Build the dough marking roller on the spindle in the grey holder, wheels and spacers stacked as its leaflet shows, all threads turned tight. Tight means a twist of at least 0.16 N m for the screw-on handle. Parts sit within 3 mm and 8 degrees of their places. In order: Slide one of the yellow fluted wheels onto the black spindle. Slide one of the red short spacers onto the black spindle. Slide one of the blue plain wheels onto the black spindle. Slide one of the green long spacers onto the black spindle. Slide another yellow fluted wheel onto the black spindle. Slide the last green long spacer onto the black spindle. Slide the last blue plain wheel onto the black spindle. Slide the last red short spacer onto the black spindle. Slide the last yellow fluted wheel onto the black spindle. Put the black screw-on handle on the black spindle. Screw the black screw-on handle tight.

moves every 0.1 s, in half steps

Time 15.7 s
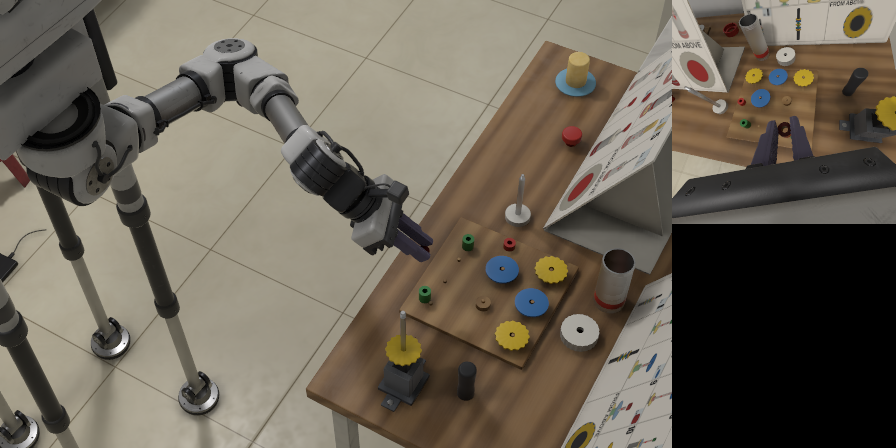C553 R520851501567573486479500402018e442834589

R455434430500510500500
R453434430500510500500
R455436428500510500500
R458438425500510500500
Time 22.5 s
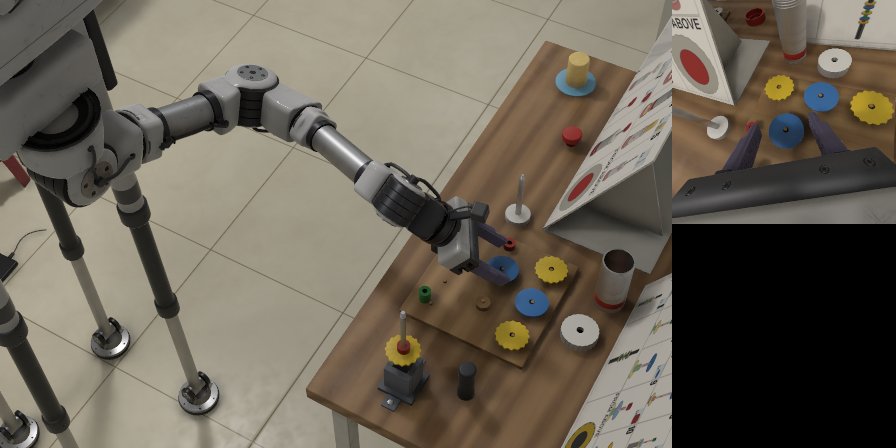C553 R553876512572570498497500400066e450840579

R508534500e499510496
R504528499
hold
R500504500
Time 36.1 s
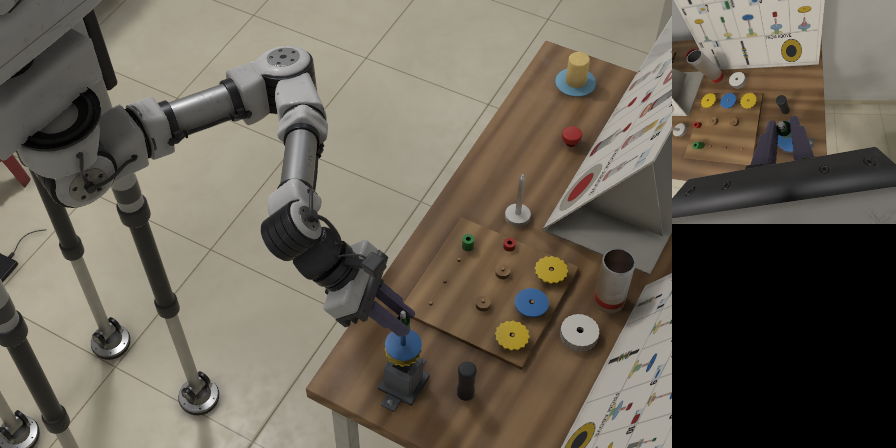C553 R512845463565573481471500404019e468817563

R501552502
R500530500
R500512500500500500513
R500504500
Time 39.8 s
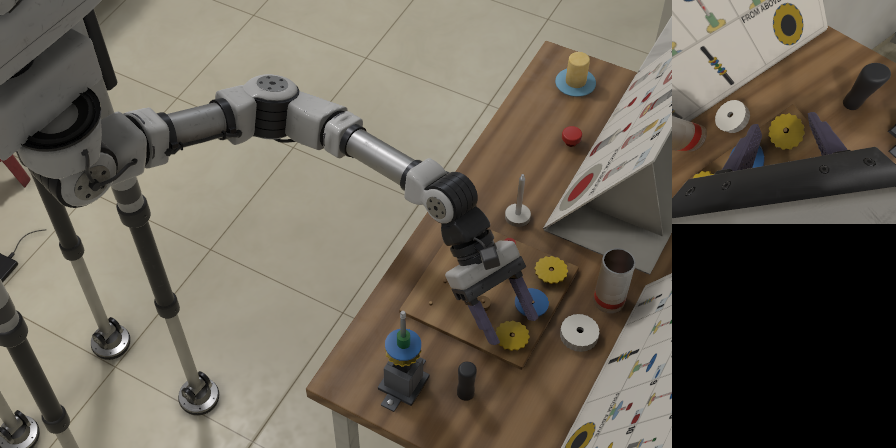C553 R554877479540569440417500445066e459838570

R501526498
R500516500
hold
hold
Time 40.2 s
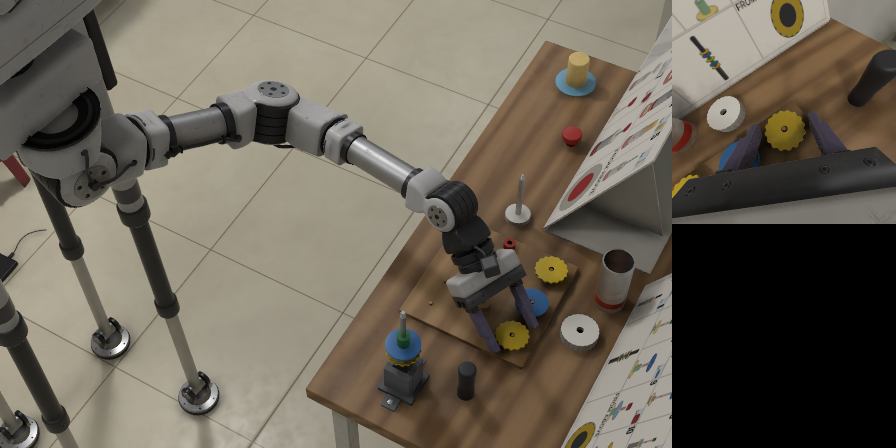C553 R554881479540569440417500445066e459840569

R500498500500500500481
hold
R500500500
hold
hold
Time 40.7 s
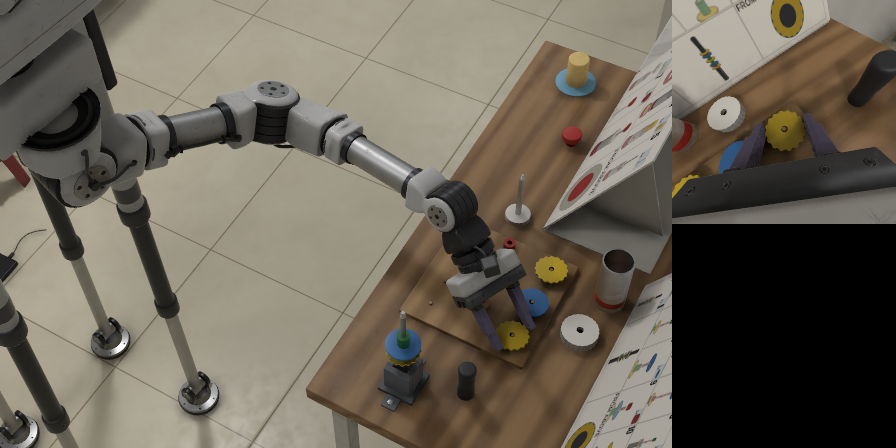C553 R554880479540569440417500445053e459840569

hold
hold
R500502500500500500492
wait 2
R500482500
R499460498
R495434497500494500500
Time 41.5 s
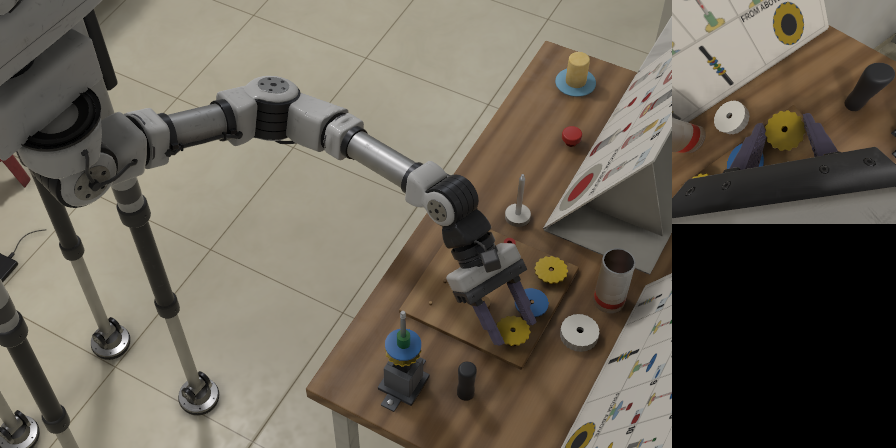C553 R554875479540569440417500444053e459838569

R484420496498488501500
R466412491498484501500
R447412488500484500500
R429418485500482500500
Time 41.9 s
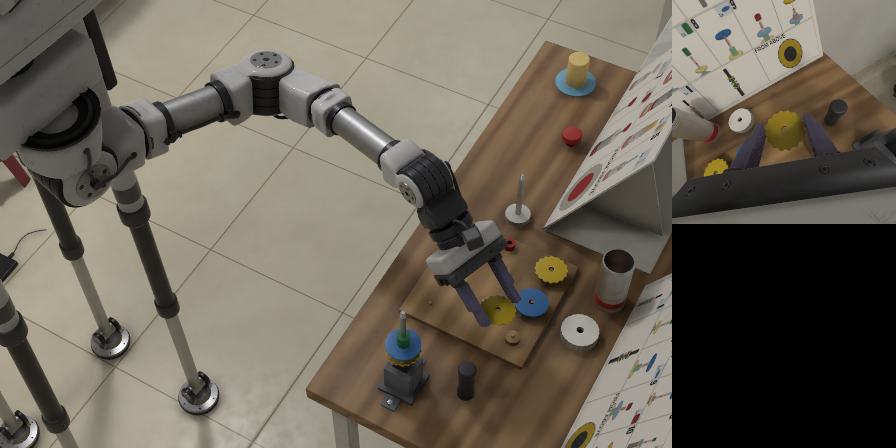C553 R546857477547569445424500435053e458828575

R421424487500482500500
R417428486501482502500
R415428487501482502500
R413430487500480500500
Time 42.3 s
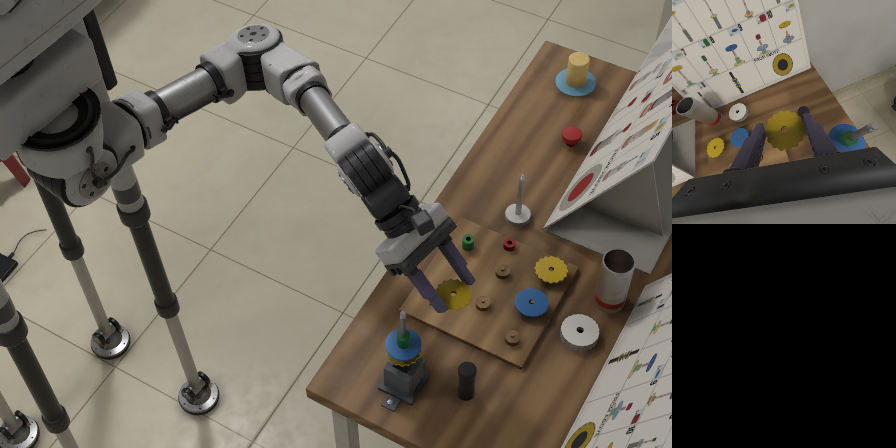C553 R528841474554569453434500425053e455819580

R416434482498480501500
R420448466499482502500
R430466451501484502500
R456492448500486500500
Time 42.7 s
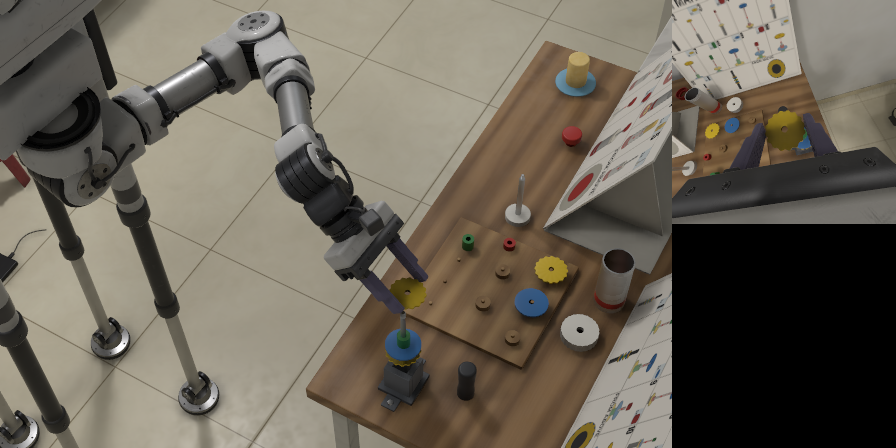C553 R512831467560569460445500417053e458810578

R482512457500490500500
R495514476
hold
hold
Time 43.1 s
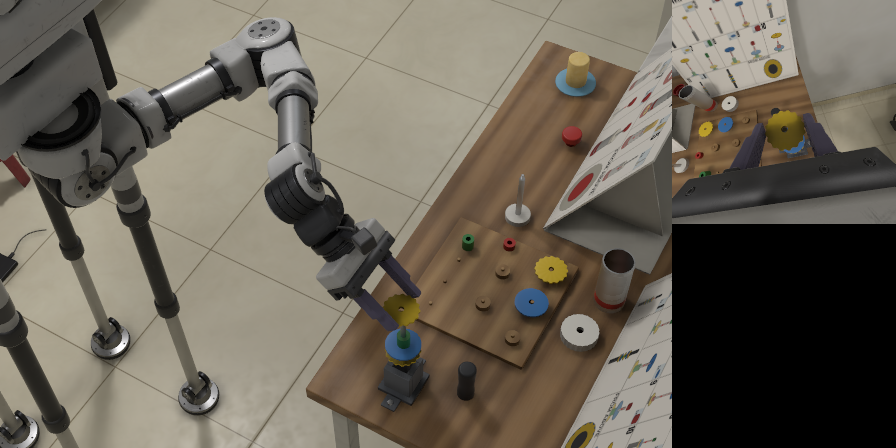C553 R511833463561569462447500415053e462809573

R502500499
R506502498
R504506499
R502508499
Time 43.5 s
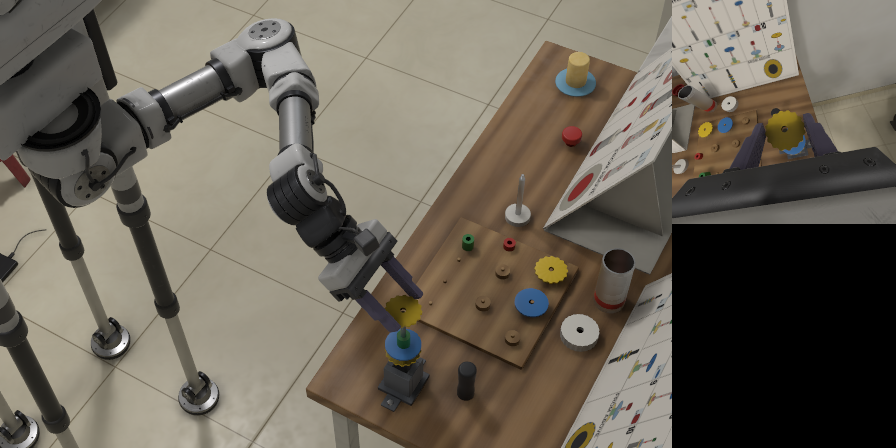C553 R512834463561569462447500415053e462810573

R500508500
R500508500
R500506500
hold
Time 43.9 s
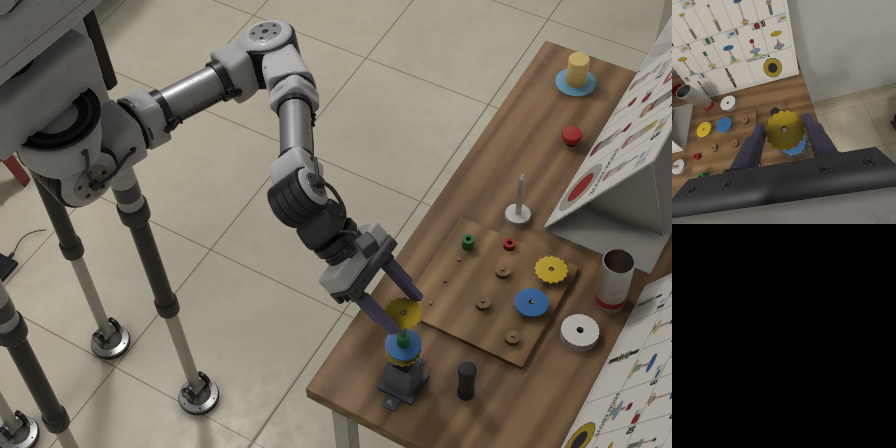C553 R512836463561569462447500415053e462811573

hold
R500514500
R501530502
R501546502
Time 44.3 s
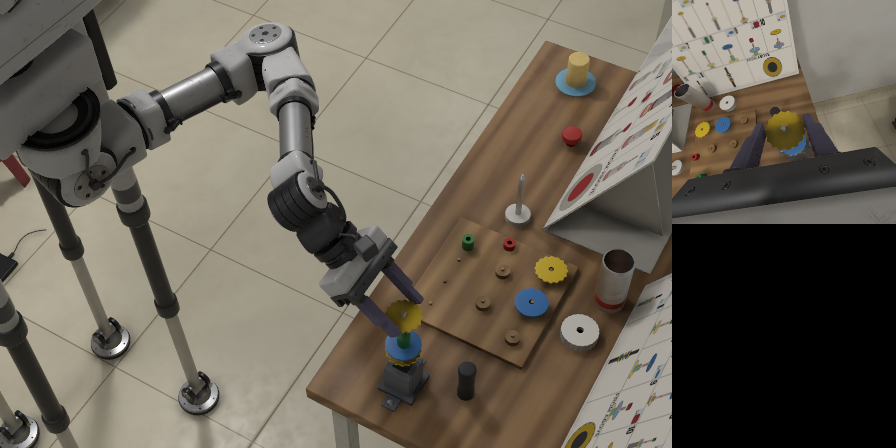C553 R512839463561569462447500415053e462812573

R500564500501498502500
R502552499
R498536501
R498520501
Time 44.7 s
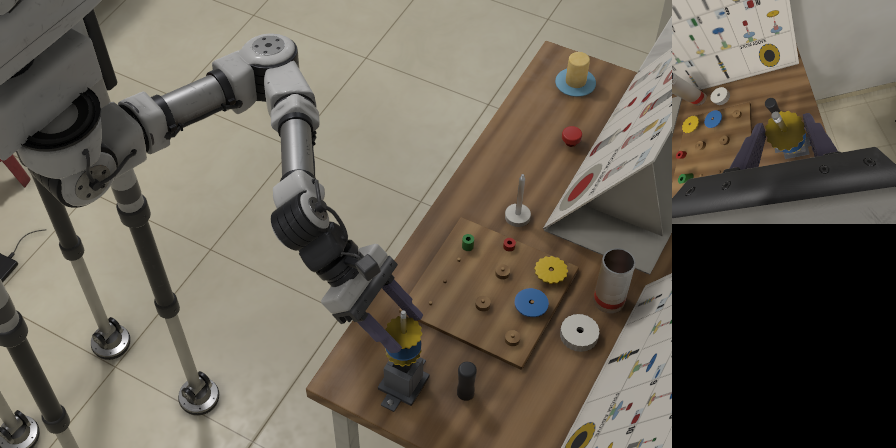C553 R512849463562569462448500415053e461819574

R500510500500500500513
hold
hold
R500500500
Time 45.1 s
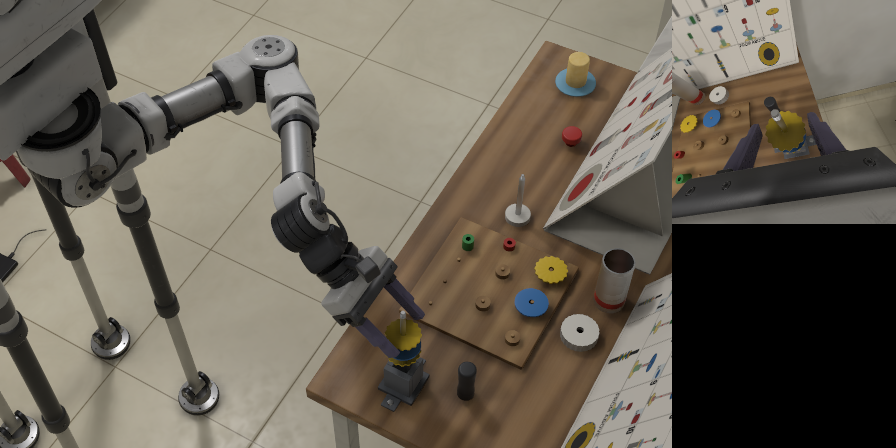C553 R512850463562569462448500415066e461820574

hold
hold
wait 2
R488486508
R474472518
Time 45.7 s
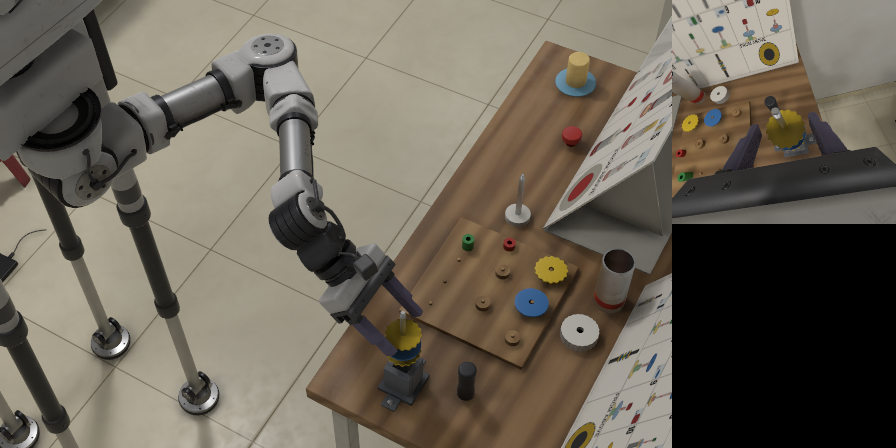C553 R510848464562569462448500415066e460819574

R462458536500496500500
R464454556501490502466
R487474579501486502500
R516502595501484502500
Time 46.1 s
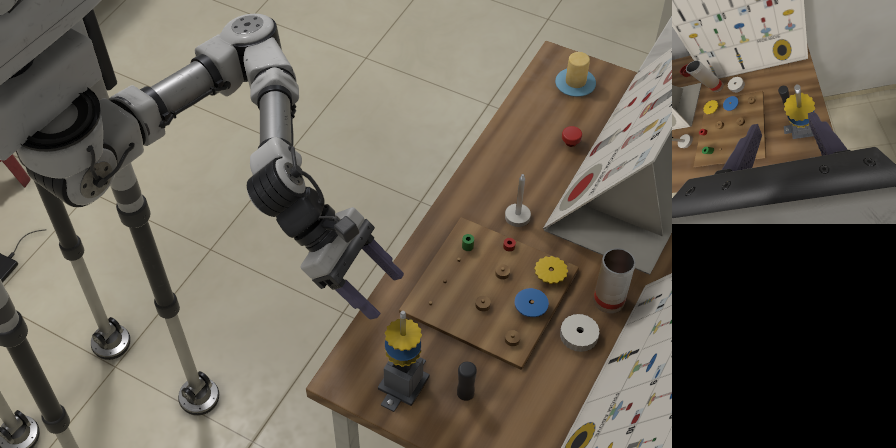C553 R505841474564569466453500412066e453816582

R538524599501484502500
R548532597502482501500e444516545
R552534596502482499500e446516538
R551534594500484500500e450518531
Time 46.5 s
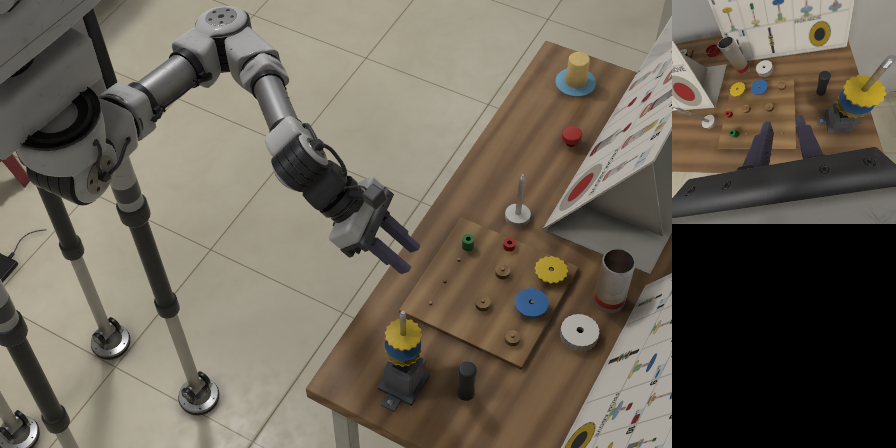C553 R516848497567570475466500406032e441819592

R551536594501482502500e454520530
R551538592501482502500e462518521
R552540589500484500500
R554544587500484500500
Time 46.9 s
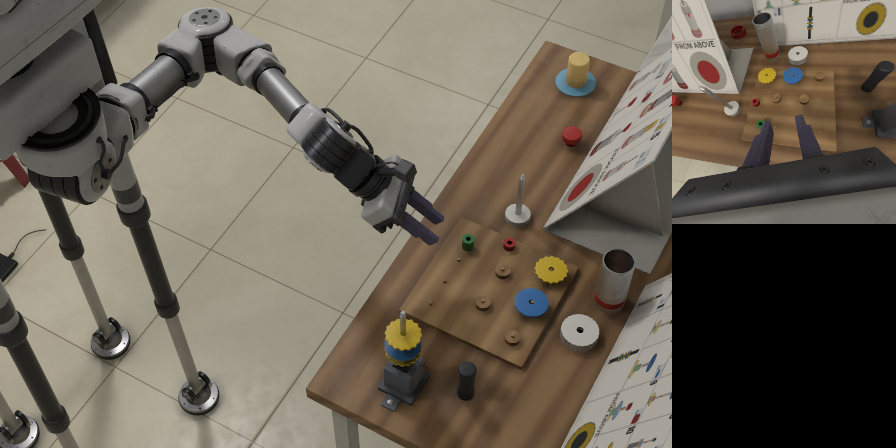C553 R527856516569571483477500403032e432824597

R554552574501482502500
R554560558501484502500
R543554534502488499500
R527540515502492499500
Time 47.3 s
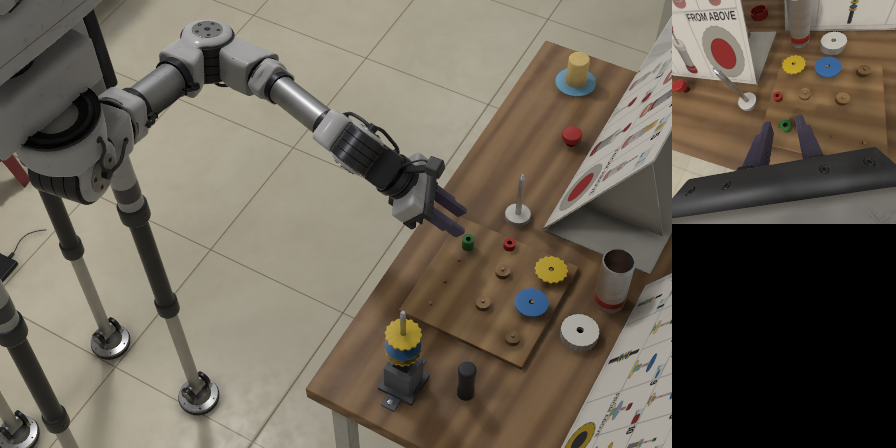C553 R537867527570571491487500401032e432830596

R513520503500494500500
hold
R500500500
hold
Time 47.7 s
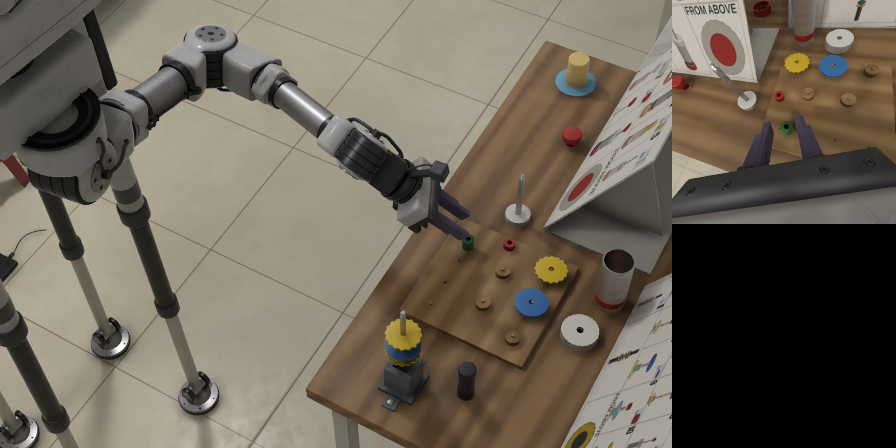C553 R538869527570571492489500401032e433832595

R500502500
R506512498
R512526499
R516536500
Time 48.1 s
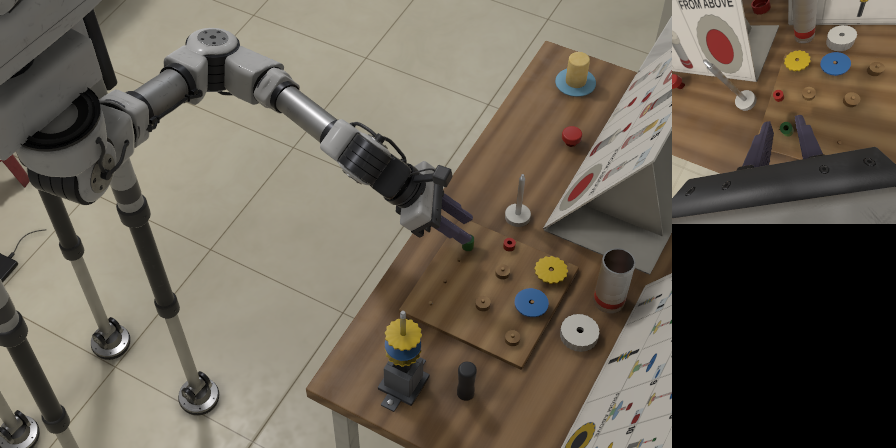C553 R539873527570571492489500401032e433833594

R515540500
R508534500e503510495
R502526499e499508498
R500514500
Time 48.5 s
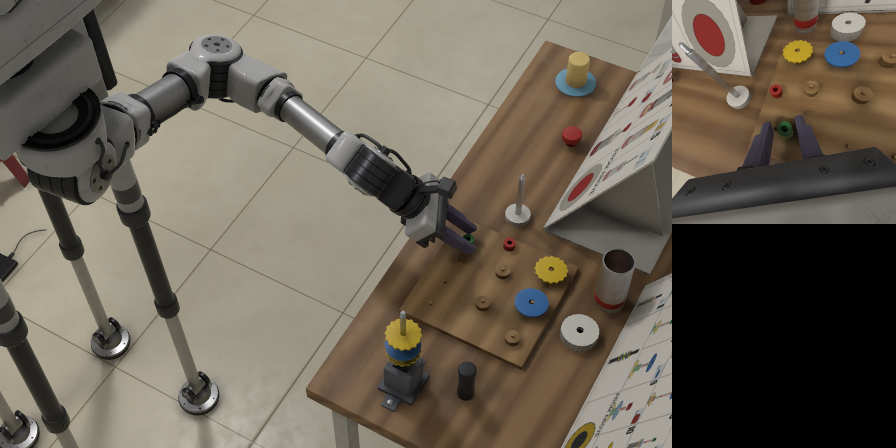C553 R541879526570571492489500401032e434836593

hold
hold
R500500500500500500481
hold
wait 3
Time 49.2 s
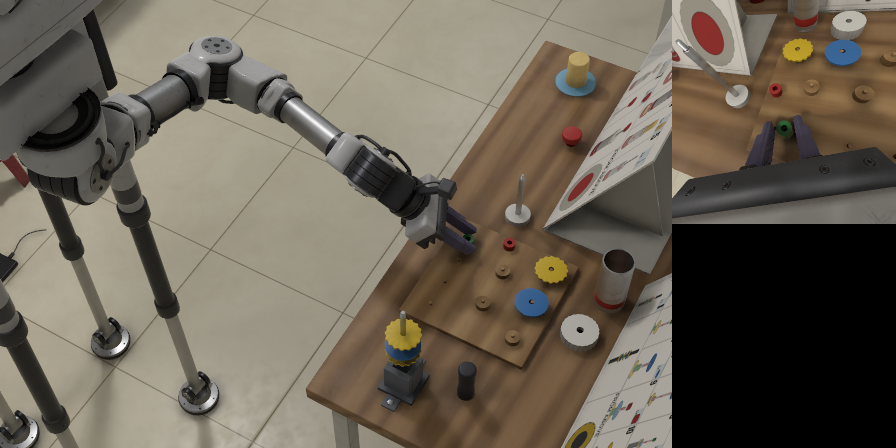C553 R541880526570571492489500401021e434837593

hold
hold
hold
R500500500500500500493
hold
R500500500500500500504
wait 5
R500484500
R499464498
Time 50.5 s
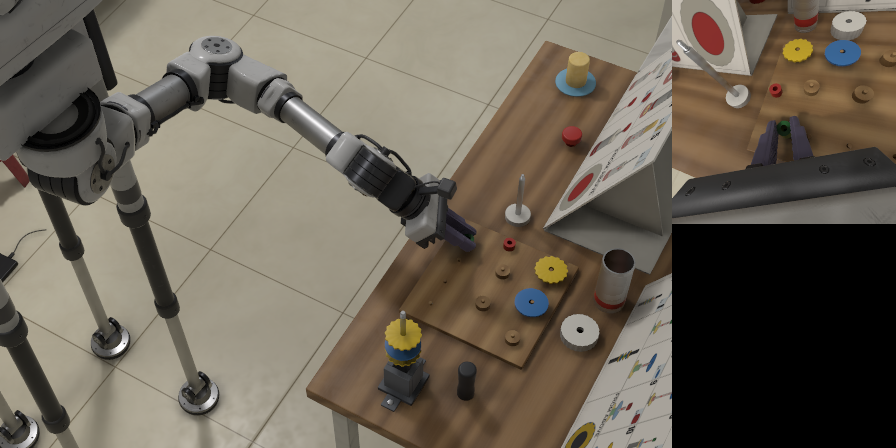C553 R541879526570571492489500401018e434836593

R496442493500504500500
R492430486500508500500
R481422468500510500500
R469420449500510500500
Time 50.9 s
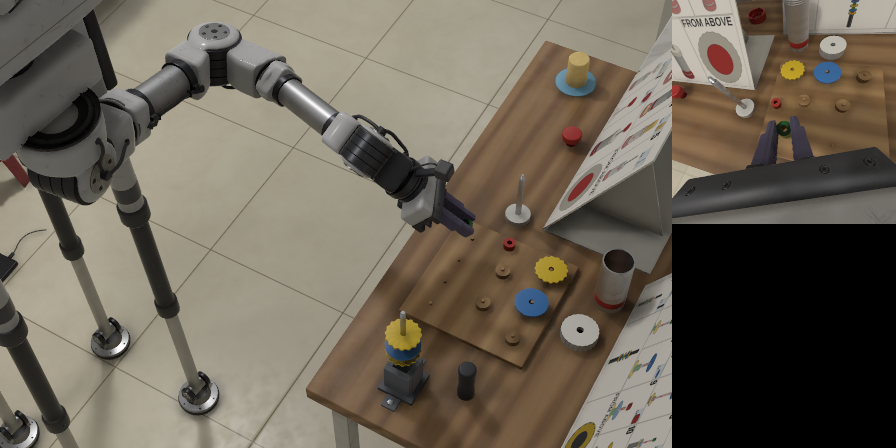C553 R539865523569571489484500401018e435829595

R457428435500512500500e519456495
R451436431500512500500e521458492
R448442427500512500500
R446444426500512500500
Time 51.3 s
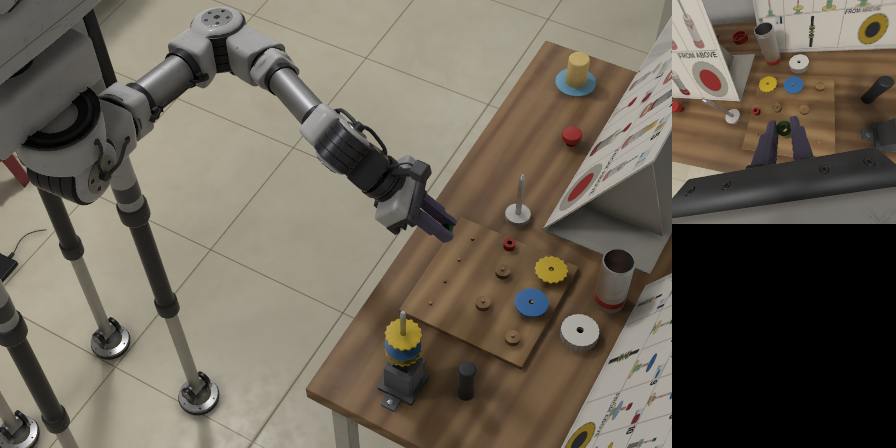C553 R529850509568571483476500403018e439820593

R444446426500512500500
R443446425500512500500
R443446425501512502500
R445446424500512500500
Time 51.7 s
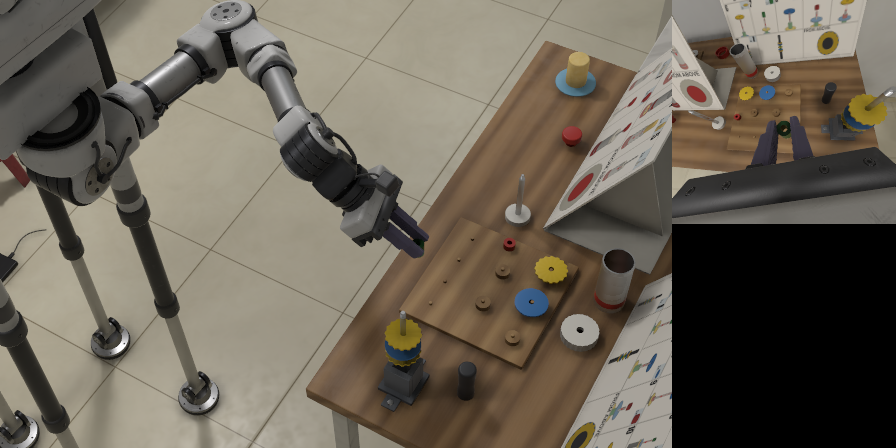C553 R517838494567571478468500405018e446814589

R449448421500512500500
R451454416500514500500e546456456
R462468409498512501500
R475484410498512501500
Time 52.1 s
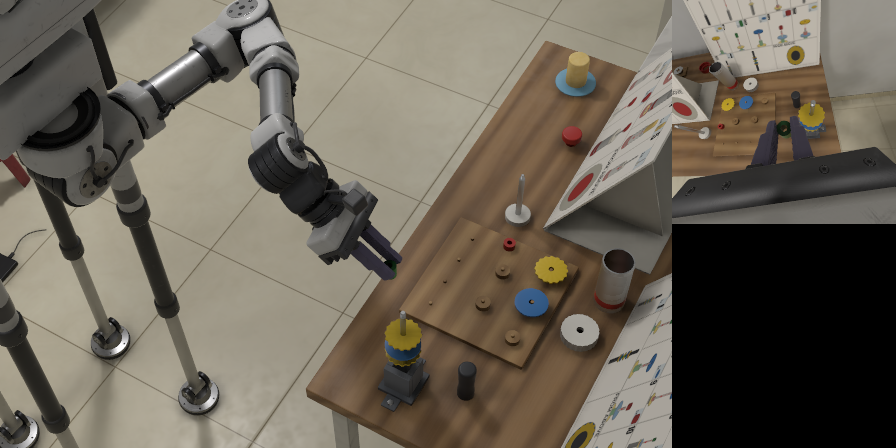C553 R508830479565571473460501408018e456805580

R490500428500510500500
R501510452500506500500
R504508476
hold
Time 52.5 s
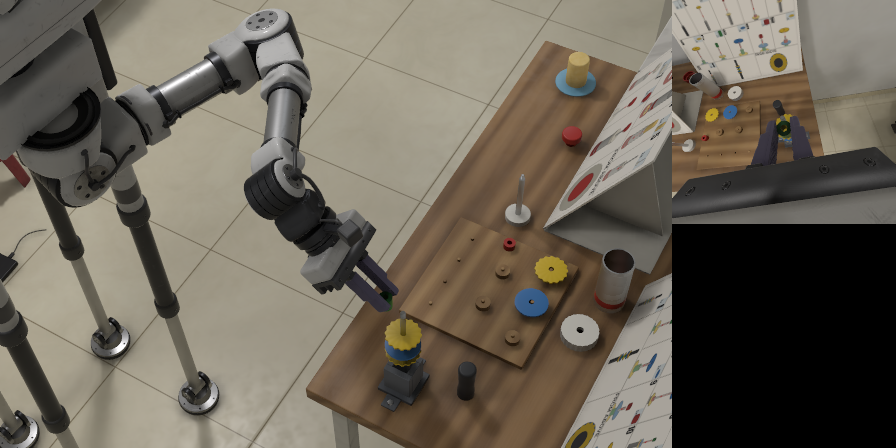C553 R506830465563571469455500410018e462804572

hold
hold
R512502497
R523502493
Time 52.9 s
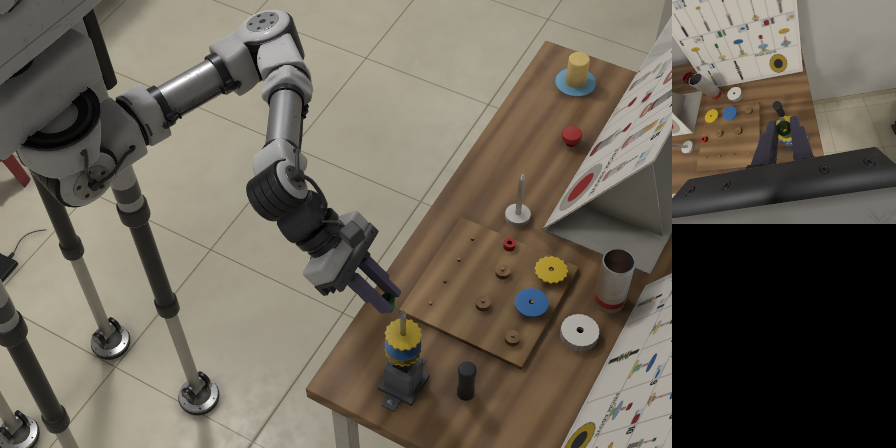C553 R507830464563571469455500410018e462804571

R529502492
R527502492
R518504497
R506506498
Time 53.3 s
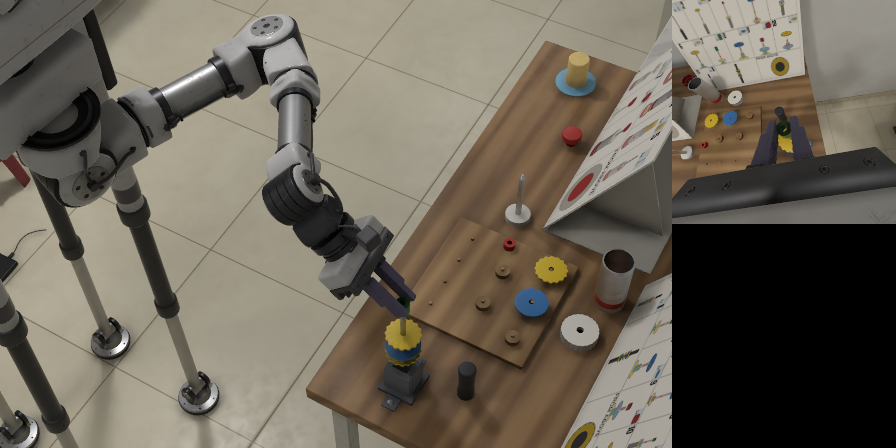C553 R512831463563571469455500410018e464805570

R500508500
R498510501
hold
R500502500
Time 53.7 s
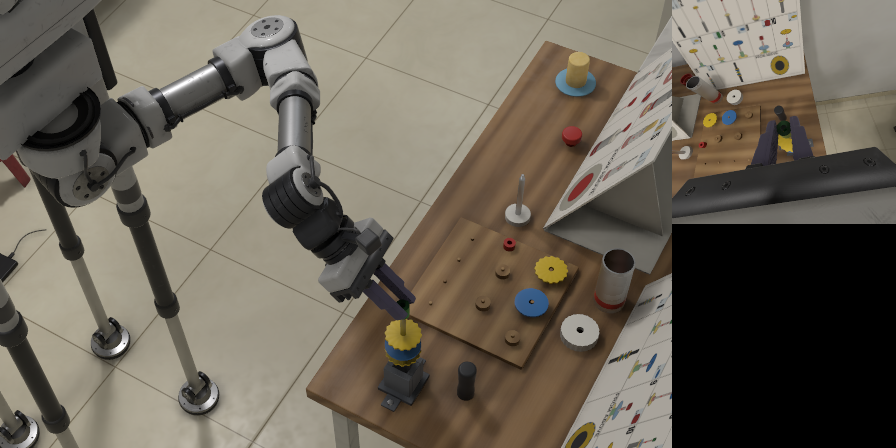C553 R512832463563571469455500410018e464806570

hold
hold
R500512500
R500526500
R500542500
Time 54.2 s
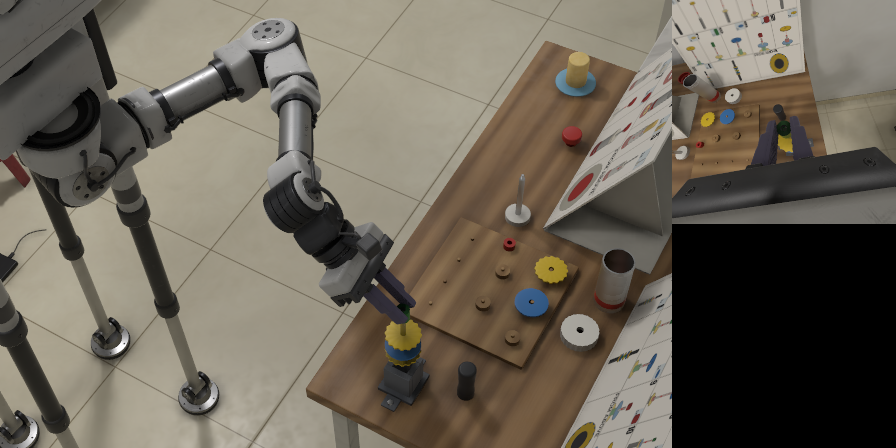C553 R512836463563571469455500410018e464807570

R500552500
R500546500
R500532500
R501518502
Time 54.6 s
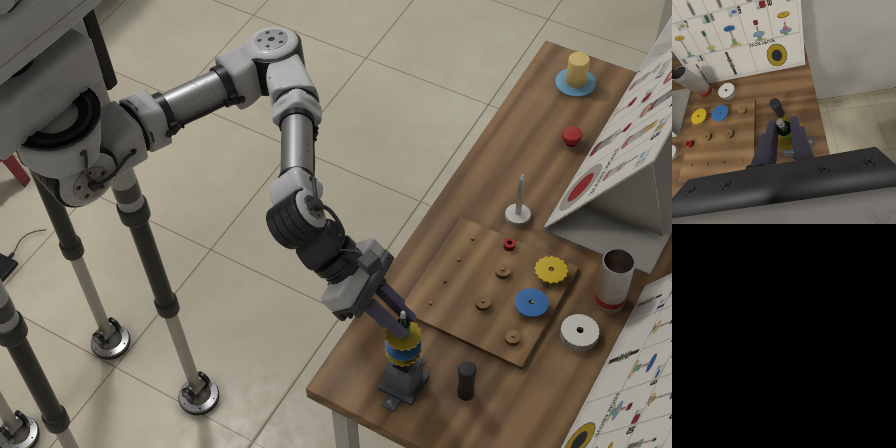C553 R512844463563571469455500411018e463813570

R501510502500500500514
hold
hold
R500500500
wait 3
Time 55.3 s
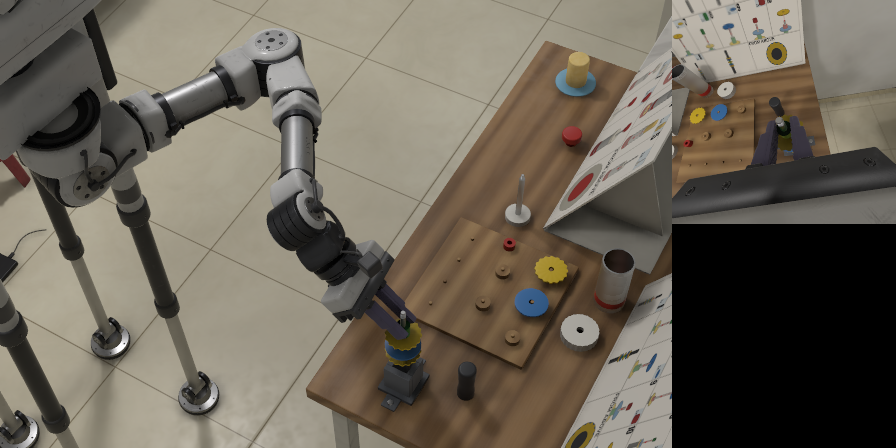C553 R512845463563571469455500411018e463813571

hold
hold
hold
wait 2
R489488505
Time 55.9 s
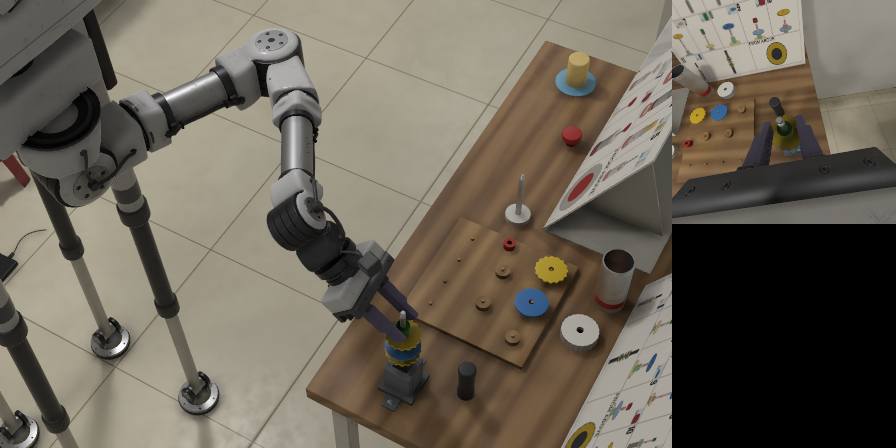C553 R512845463563571469455500411032e463813571

R475472513
R463454529500498500500
R462444542500496500534
R489454563500494500500
